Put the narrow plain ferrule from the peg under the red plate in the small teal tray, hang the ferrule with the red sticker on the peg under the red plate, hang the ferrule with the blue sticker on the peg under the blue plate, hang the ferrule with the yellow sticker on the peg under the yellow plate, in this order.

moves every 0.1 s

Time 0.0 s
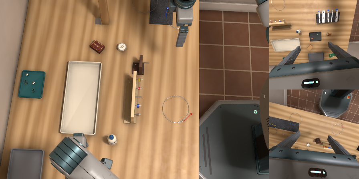C571 R539789403500600500503500400128e577736478 L463779279500600500503500400128e534725232

R501499499500500500489 L501499499
R499502492500500501500
R496506481500501502470
R491512466500501504500
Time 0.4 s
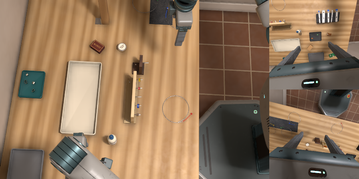C571 R538790400499600500502500400098e575735477 L463779279500600500503500400128e534725232

R487517453500501505480
R485521443500501506500e453486463
R484522439500502507479
R484523439500502508500 L502499499
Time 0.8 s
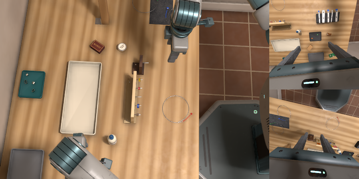C571 R532798381492600501500501400057e560731465 L463779279500600500503500400128e534725232

R484523439500502508481
R484523439499502507500e452496444
R483523439499502507487e455498441
R483526440499502507500e458503440
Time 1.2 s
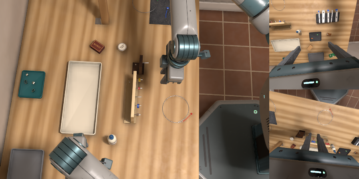C571 R526806360484599502497501400025e542728445 L463779279500600500503500400128e534725232

R482530443499502507496e461510441
R481537448499501507500
R481543455499501506500
R482545463499501505500
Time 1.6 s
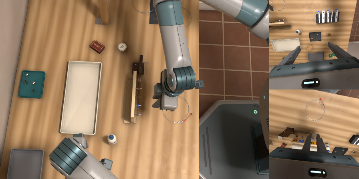C571 R519820342477597502496501400021e529733424 L463779279500600500503500400128e534725232

R484542471
R488532479
R492521488500500502500
R494511494
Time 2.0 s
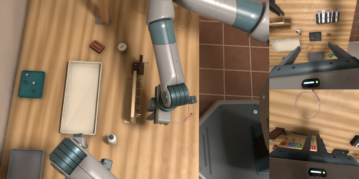C571 R515831334475597502495501400021e524742415 L463779279500600500503500400128e534725232

R494505498
R493502500
R493500501
R495499501
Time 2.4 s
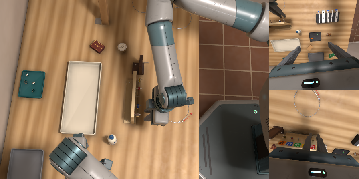C571 R512832334474597502495501400021e523743414 L463779279500600500503500400128e534725232

R497499501
hold
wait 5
R502499500
hold
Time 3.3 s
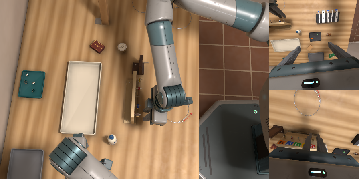C571 R512832334474597502495500400021e523744414 L463779279500600500503500400128e534725232

hold
hold
R494500501e500500501
R487502502e500502502
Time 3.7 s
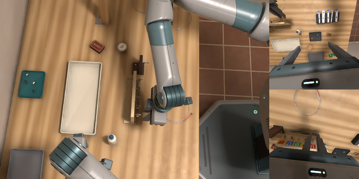C571 R511832334474597502495501400021e523743414 L463779279500600500503500400128e534725232

R483503502e500503503
R485503502e500504502
R489501501
hold
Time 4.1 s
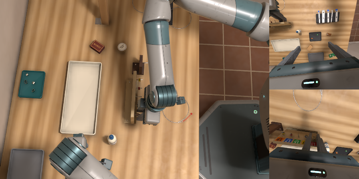C571 R505833335474597502495501400021e523744415 L463779279500600500503500400128e534725232

R498499500
hold
R500499500500500500497
hold
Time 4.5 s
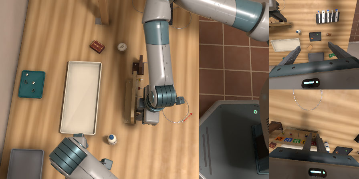C571 R505833335474597502495501400018e523744415 L463779279500600500503500400128e534725232

R501499500500500500497
R501499500
R501499500500500501497
hold
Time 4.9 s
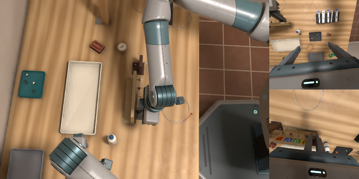C571 R505833335474597502495501400013e523744415 L463779279500600500503500400128e534725232

R501499500500500500497
hold
hold
hold
R502498500
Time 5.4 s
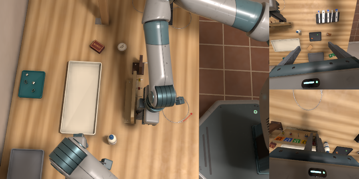C571 R505833335474597502495501400013e523744415 L463779279500600500503500400128e534725232

R505497500
R515495500
R523492501500500501500
R523477508500500503500
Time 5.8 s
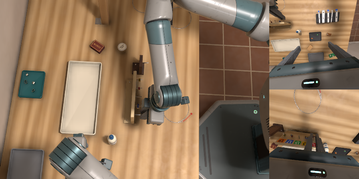C571 R510831335474596502495500400013e524743415 L463779279500600500503500400128e534725232

R515461516500500505500
R501450523500500507500
R487450527500500508500e520468529
R468462526501500509500
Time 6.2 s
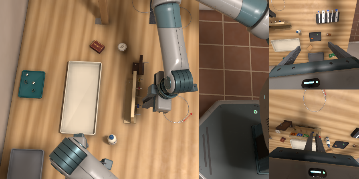C571 R509815343465594501495500400013e529733423 L464779279500600500503500400128e534725232

R452475523501500509500
R441488520501500509500
R437494518501500509500
R436497517501500510500
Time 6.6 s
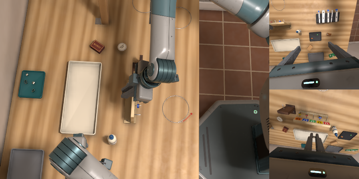C571 R489811350456590502495500400013e532732430 L463779279500600500503500400128e534725232

R437497517501500511500e499510504
R437497516500500511500e499510504
R437497516500500511500
R436497516500500510500
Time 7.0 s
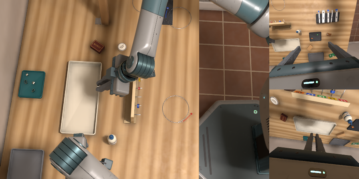C571 R466810356445584503495500400013e532735432 L463779279500600500503500400128e534725232

R437498516501500510500
R437498516501500510500
R437497516501500511500
R437497516500500511500
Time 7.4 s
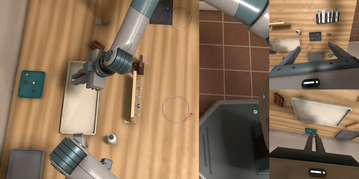C571 R443810362437577504495501400013e530740431 L463779279500600500503500400128e534725232

R437498516500500511500e491515488
R437502515500500510500
R439507514500500509500
R443518512500500508500
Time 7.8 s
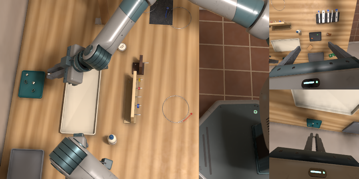C571 R421811367429570504494500400013e527745426 L463779279500600500503500400128e534725232

R450529510500500506500
R460537507
R469539505
R479533502
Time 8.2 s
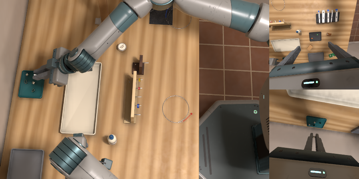C571 R406824370427568504494500400013e523756419 L463779279500600500503500400128e534725232

R486525501
R493515499
R497509500
hold
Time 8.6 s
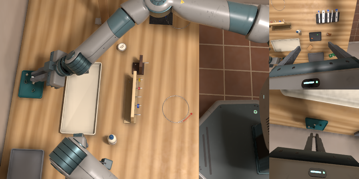C571 R403829371426567504494500400013e522761415 L463779279500600500503500400128e534725232

hold
R501499499
hold
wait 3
R501506504500500497500
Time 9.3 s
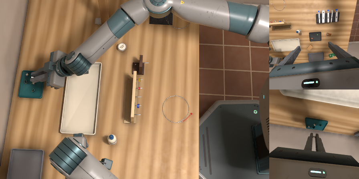C571 R403830370426567504494500400013e521762414 L463779279500600500503500400128e534725232

R501514509500500494500
R501523515500500490500
R501528517499500488500
R501528515499500489500
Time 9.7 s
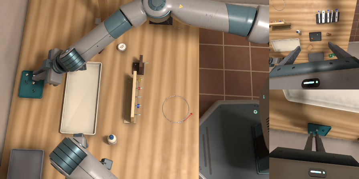C571 R403838375435576504494500400013e521765412 L463779279500600500503500400128e534725232

R502526509500500493500
R502520504
R502514502500500499500
R502508501
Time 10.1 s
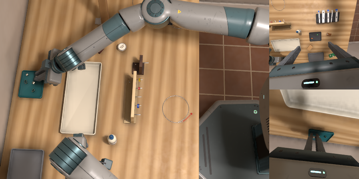C571 R403846377438579503495500400013e520770409 L463779279500600500503500400128e534725232

R502504500
hold
hold
hold
R502499500
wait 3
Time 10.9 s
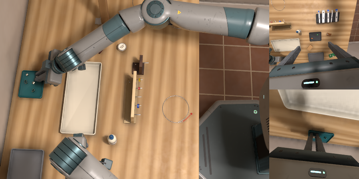C571 R403847377438579503495500400013e520771409 L463779279500600500503500400128e534725232

hold
R502499500500500500505
hold
hold
R502498499
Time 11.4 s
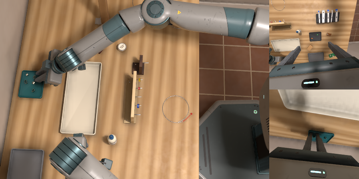C571 R403847377439579503495500400018e520771409 L463779279500600500503500400128e534725232

R502492499
R503481499
R507466500
R515453499
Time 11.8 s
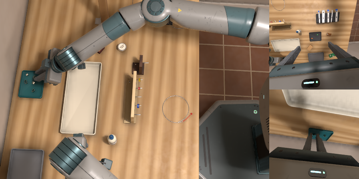C571 R404842377438579503495500400018e521767410 L463779279500600500503500400128e534725232

R523445498
R528442497
R534444497500500499500
R540449496500500498500
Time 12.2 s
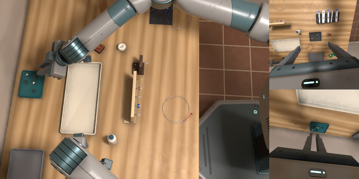C571 R412822376438578503495500400018e524754421 L463779279500600500503500400128e534725232

R548459495500500497500e514466525
R556471494500500495500
R563483493500500493500
R566492492500500492500
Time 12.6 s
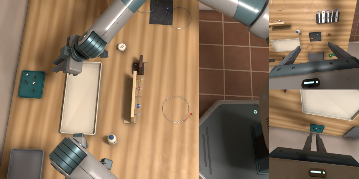C571 R430811374441581503495500400018e530742431 L463779279500600500503500400128e534725232

R567498492499500492500
R568501492499500492500
R568501492499500491500e512490516
R568501492500500491500e511489513
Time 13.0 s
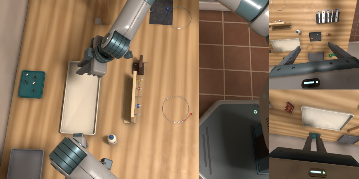C571 R453810371448586502495500400018e535738439 L463779279500600500503500400128e534725232

R568501492500500491500e510489511
R568501492500500491500e509492510
R568501492500500491500e508493509
R568501492500500492500e507493507
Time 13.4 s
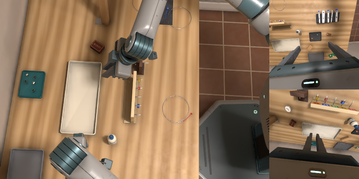C571 R477811369457590502495500400018e539734444 L463779279500600500503500400128e534725232

R568501492500500492500e506493505
R568501492500500492500e505493504
R568504492500500491500e503495502
R568507491499500490500e501497499
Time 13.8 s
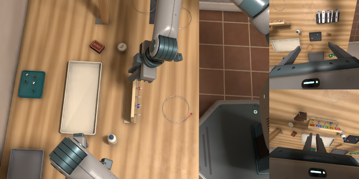C571 R500811366464593502495500400018e542731446 L463779279500600500503500400128e534725232

R559518490499500490500e495505494
R545534488499500490500e488515490
R527546489500500491500
R512547490500500493500
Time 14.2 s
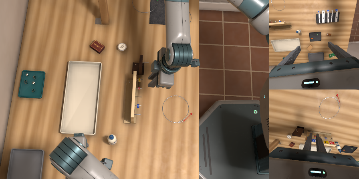C571 R516819363473596501495500400018e539735443 L464779279500600500503500400128e534725232

R503538493500500495500
R501525495
R499513498
R496505499
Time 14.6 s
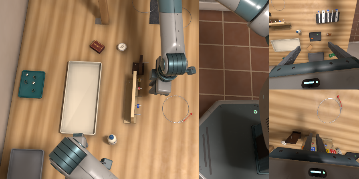C571 R517832361479598502495501400018e535742441 L463779279500600500503500400128e534725232

R494501500
R493500500
R495500500
R497500500
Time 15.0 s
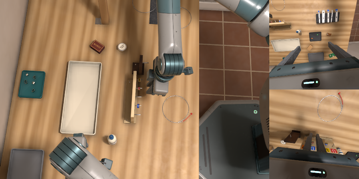C571 R515833361479598501495500400018e535743441 L463779279500600500503500400128e534725232

hold
R500499500
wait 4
R500499500
hold
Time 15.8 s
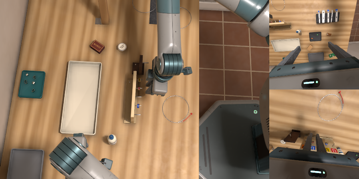C571 R514833361479598501495500400018e535743441 L463779279500600500503500400128e534725232

hold
hold
R493501500
R485502501
R481503501
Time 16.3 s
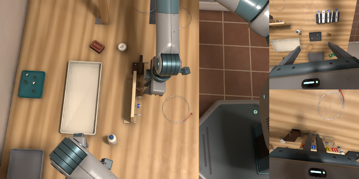C571 R512833361479598501495500400018e535743441 L463779279500600500503500400128e534725232

R483502501
R488501500
R493499500e499499498
Re499498498
